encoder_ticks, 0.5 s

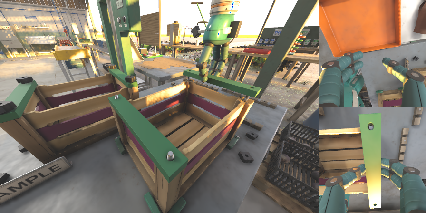R joints 69 113 -73 132 -84 69 -46, 290 -409 190, -2 -2 -100, -13 -99 3, 26, tips 0 -21 144, 12 22 146, -12 22 146. L joints 101 106 -87 138 -78 78 31, 299 329 252, 0 0 -100, 93 -36 0, 39, tips 0 29 145, 12 -27 146, -12 -28 147. Torso joints 471. Base. Head -46 34. Camera 169 -64 300, 58 -59 -56, -72 -70 0
2837,3332,1221,3552,1094,2830,1530,26,0,-21,144,12,22,146,-12,22,146,3194,3257,1058,3622,1163,2940,2395,39,0,29,145,12,-27,146,-12,-28,147,471,0,0,2048,1525,2437

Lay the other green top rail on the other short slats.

2827,3324,1214,3551,1078,2818,1538,11,0,4,133,12,-1,137,-12,0,138,3194,3256,1058,3622,1163,2940,2395,40,0,29,145,12,-28,146,-12,-28,147,471,0,0,2048,1527,2438
